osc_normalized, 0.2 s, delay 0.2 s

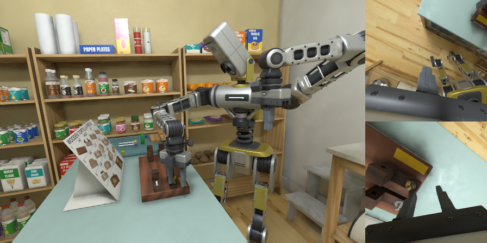R 509 -87 71, 0 1 -100, -7 100 1, 45. L 380 200 287, 0 0 -100, -48 -88 0, 0. Base. Camera 1028 321 439, -80 -57 -20, -57 82 -4

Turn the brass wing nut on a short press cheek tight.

[-0.084, -0.024, -0.001, 0.000, 0.000, 0.000, 0.17, 0.000, 0.000, 0.000, 0.000, 0.000, 0.000, 1.00, 0.000, 0.000, 0.000]
